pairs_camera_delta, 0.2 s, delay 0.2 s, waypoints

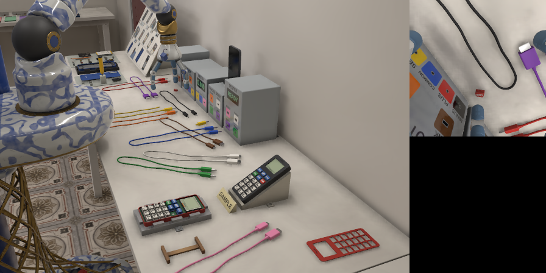R -123 -198 1535, 5 94 34, -79 -17 59, 125, tips 0 -71 147, 61 35 147, -61 35 147. Base. Camera 567, 0 -89 -45

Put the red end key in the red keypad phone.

position x=+8 y=+21 z=+6 rotation rx=-0.4 ry=+0.1 rz=+0.0 grip=+1 thumb thumb_x=+0 thumb_y=+0 thumb_z=+0 index index_x=+0 index_y=+0 index_z=+0 middle middle_x=+0 middle_y=+0 middle_z=+0 | base forward=+0 left=+0 turn_left=+0.0
